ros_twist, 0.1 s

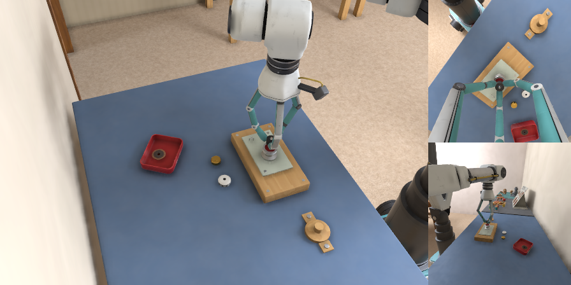R 464 -111 88, 0 0 -100, 96 28 0, 15, tips 0 -15 199, 13 7 199, -11 6 199. Camera 748 445 759, -18 -64 -75, -96 26 0

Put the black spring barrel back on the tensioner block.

twist: {linear: {x: 0.000, y: 0.000, z: -0.025}, angular: {x: 0.00, y: 0.00, z: 0.00}}
gripper: {position: 0.001}
thumb: {thumb_x: 0.000, thumb_y: 0.000, thumb_z: 0.000}
index: {index_x: 0.000, index_y: 0.000, index_z: 0.000}
middle: {middle_x: 0.000, middle_y: 0.000, middle_z: 0.000}
